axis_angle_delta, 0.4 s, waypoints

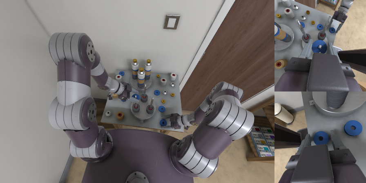R 288 -154 20, 5 71 -70, 100 -8 -1, 68. L 363 55 228, 12 -70 -71, -99 -17 -1, 52. Base. Camera 11 7 835, 54 6 -84, 12 -99 0

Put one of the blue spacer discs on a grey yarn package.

right position: 0.0 0.0 0.0; rotation: -0.82 -0.54 -0.20 0.2
left position: 0.1 0.0 -7.9; rotation: 0.53 -0.43 0.73 0.2; gripper: 4.3
base: 0.0 0.0 0.0
